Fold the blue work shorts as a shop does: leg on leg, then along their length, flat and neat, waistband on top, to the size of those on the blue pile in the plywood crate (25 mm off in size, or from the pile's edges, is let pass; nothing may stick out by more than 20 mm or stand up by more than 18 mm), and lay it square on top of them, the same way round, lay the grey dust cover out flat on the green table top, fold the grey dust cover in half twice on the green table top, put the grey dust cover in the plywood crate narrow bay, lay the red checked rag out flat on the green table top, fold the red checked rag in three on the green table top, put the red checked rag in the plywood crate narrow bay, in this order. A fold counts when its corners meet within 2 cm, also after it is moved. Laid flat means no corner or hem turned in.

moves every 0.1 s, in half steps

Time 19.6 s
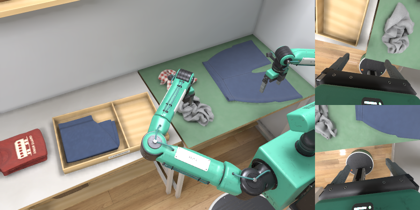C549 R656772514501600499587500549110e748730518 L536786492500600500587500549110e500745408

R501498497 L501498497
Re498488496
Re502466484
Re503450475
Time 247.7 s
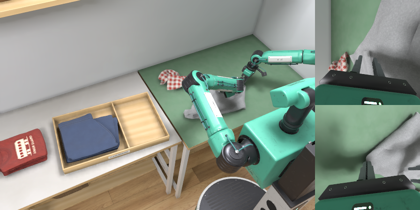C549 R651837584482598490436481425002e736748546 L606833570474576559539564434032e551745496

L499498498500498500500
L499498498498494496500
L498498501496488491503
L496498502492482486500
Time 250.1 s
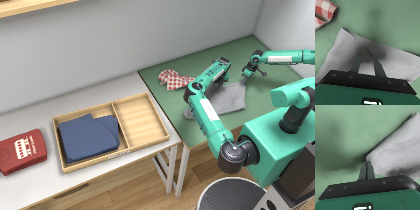C549 R651837584482598490436481425002e736748546 L604838576497600503599502513038e554766498

L498504501494488496500
L499500498497492497500
hold
hold
L499498498
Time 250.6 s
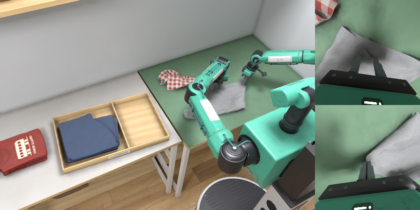C549 R651837584482598490436481425002e736748546 L604839576500600499598500520038e555768499

L499500498
L499504498
L498508496
L498510496e507502501
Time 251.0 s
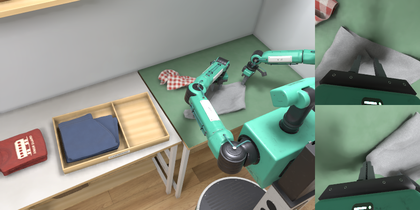C549 R651837584482598490436481425002e736748546 L603840576500600499598500519038e555768499

L499510498
L501510497
L500510496
L498506496
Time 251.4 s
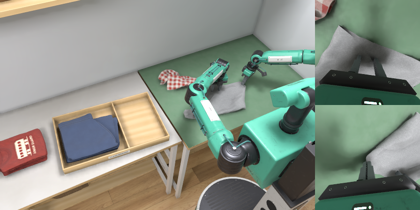C549 R652837584482598490436481425002e736748546 L604842576500600500598500519038e556769499

hold
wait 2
L499502498500500500496
L501502497
L504502498502500499493
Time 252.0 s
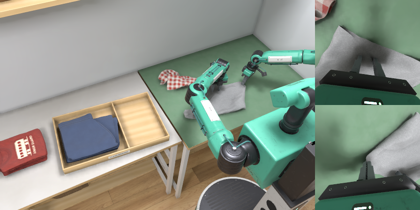C549 R651837584482598490436481425002e736748546 L604843576499600500598501519035e556769499

L506502500
L506502500499500498494
L508502499
L507502497500500500494
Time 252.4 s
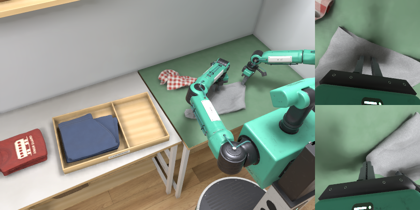C549 R651837584482598490436481425002e736748546 L605842577499600499598501519023e557769499

L507502497
L507502497501500497494
L508502499
L506502500500500500496
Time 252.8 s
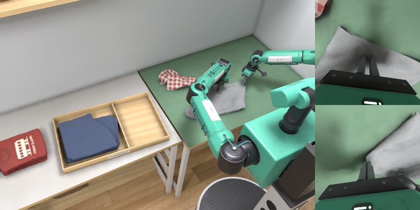C549 R651837584482598490436481425002e736748546 L606842577500600500598500520012e558769499

L508502499500502500500
L507502497500502500495
L506502498
L506502498
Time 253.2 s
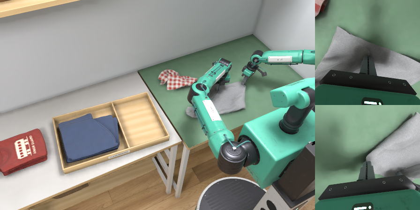C549 R652837584482598490436481425002e736748546 L607842577499600500598501519002e559769500

hold
hold
hold
R499492498 L495486493503500497500
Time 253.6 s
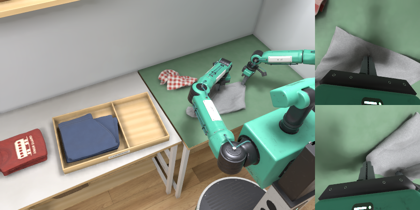C549 R651837584482598490436481425002e736748546 L608842577499600500598501519002e560769500

R499486498499498503500 L486468488504502494500
R500474496499496503500 L475442480505504491500
R500466494501496502500 L466424471506504489500e426460479
R499456492501496502500 L459420463506506489500
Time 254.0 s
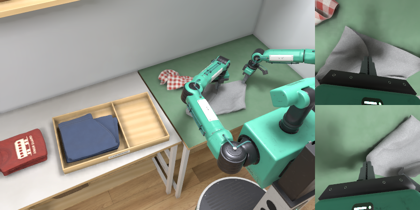C549 R652833584481597489438479424002e738746546 L604833574505600504599495516002e548764497

R501452491499496503500 L455426460504508490500
R504452490499496503500 L453436455503508492500
R504448490499496503500 L449436450504508494500
R505442485499496503500 L445440445504510494500e424470452
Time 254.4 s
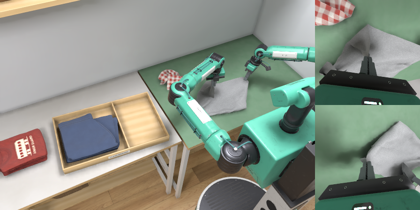C549 R652823582479597488441478422002e741744543 L594818565511599507599489510002e530757488

R504436483500498504500 L443442441504510494500
R505434481500498504500 L444442437504510494500
R505432481499496503500 L445442436504510494500
R507432480499496503500e511480489 L446446438504508494500
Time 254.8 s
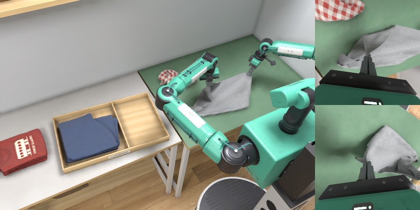C549 R653811579476596488443476422002e746741540 L584808554515598510599485504002e514751476

R506430478e512476486 L449446439503508492500
R508428477499498503500e514480486 L456442440503510492500
R509428475499496503500e514482486 L460438441504510494500
R507428475499496503500 L468434444505510496500
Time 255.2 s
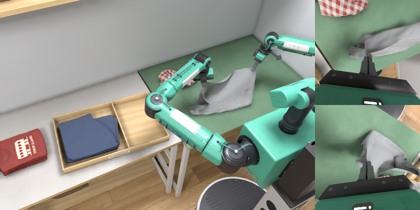C549 R655795575475596486445474420002e750737536 L573795540521597512598480496002e503748463

R507426475499496503500 L474432448505508496500
R508426473499498503500 L479428448503508497500e475474454
R509424470499498503500 L481428449503506497500e481470458
R510422466499496503500 L485424448503506497500
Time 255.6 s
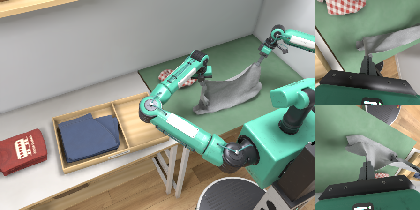C549 R657780570473595486447473419002e753734533 L569780530524596514597477490002e497743452

R509420464499496503500 L487422447503506497500
R511420463499496503500 L487420447503508497500
R511418463e505478487 L491418447503508497500
R512416460499498503500e506474484 L496416448503506497500
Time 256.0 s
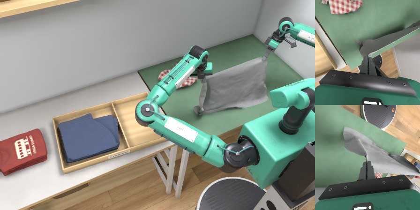C549 R659764563472595484450472418002e756731530 L566764519527595515596475484002e494738444

R511416459499496503500e505474485 L498414449504506498500
R512424460 L500422452504506498500
R512432467500498500500 L501432461
R511446474500498500500 L500446470502504499500
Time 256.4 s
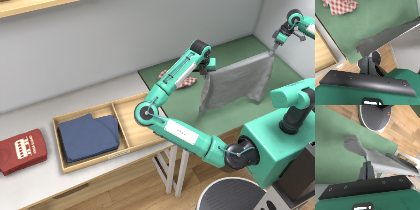C549 R661749556470594484452470417002e757726527 L567749511529594517595474480002e493732438

R508462482 L502462478e502482490
R505480491500500500500 L499480487
hold
hold
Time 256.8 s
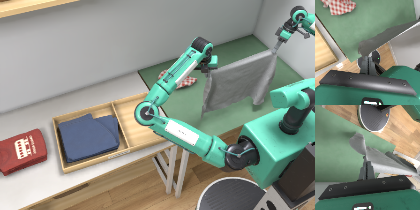C549 R662743552470594483454470417002e757725526 L567742507530594517594474478002e493729437

R503500501 L497500499
hold
hold
hold
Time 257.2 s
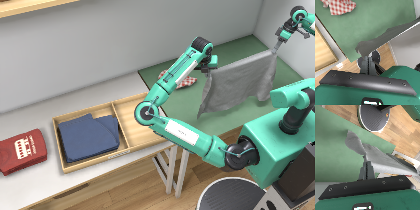C549 R662743552470594483454470417002e757725526 L567742507530594517594474478002e493729437

hold
hold
hold
hold
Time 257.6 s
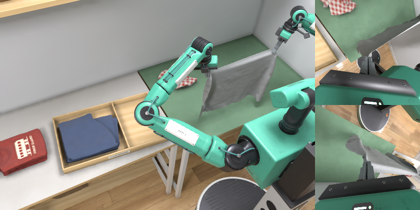C549 R662743552470594483454470417002e757725526 L567742507530594517594474478002e493729437

hold
hold
hold
hold
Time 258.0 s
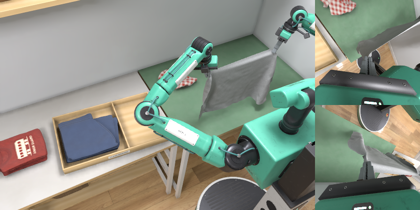C549 R662743552470594483454470417002e757725526 L567742507530594517594474478002e493729437

hold
hold
hold
hold
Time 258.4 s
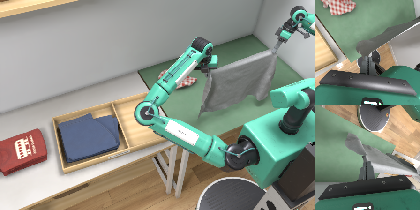C549 R662743552470594483454470417002e757725526 L567742507530594517594474478002e493729437

hold
hold
hold
hold
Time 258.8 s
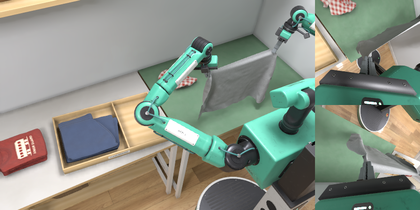C549 R662743552470594483454470417002e757725526 L567742507530594517594474478002e493729437

hold
hold
hold
hold
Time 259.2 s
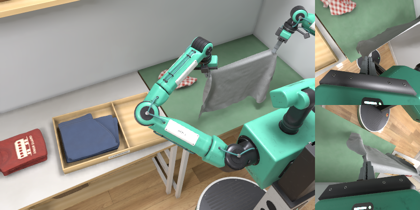C549 R662743552470594483454470417002e757725526 L567742507530594517594474478002e493729437

hold
hold
hold
hold
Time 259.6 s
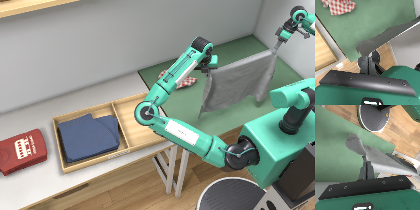C549 R662743552470594483454470417002e757725526 L567742507530594517594474478002e493729437

hold
hold
hold
hold
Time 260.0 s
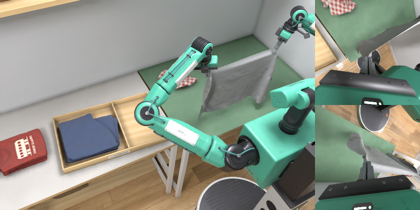C549 R662743552470594483454470417002e757725526 L567742507530594517594474478002e493729437

hold
R510504483 L505506481
R521510463 L516512461
R531518444 L527518439
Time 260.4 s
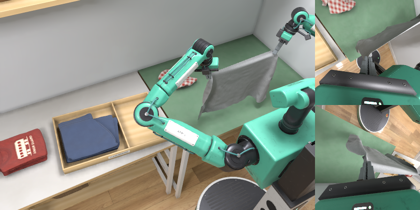C549 R663743550470594483453470417002e760727524 L568743505530594517594474478002e493730435

R535526433e542530472 L530526431
R531534439e539530473 L526534437
R524536453 L521538450497500499500
R515540472 L511540469
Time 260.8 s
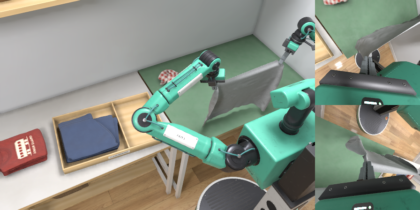C549 R669749538470594484453470417002e768733519 L575749493530594517594474478002e490732430

R508544488 L503544486e492516490
R499550507 L494550507e494518496
R490554524500500500500 L488554522
R484558539 L480558534
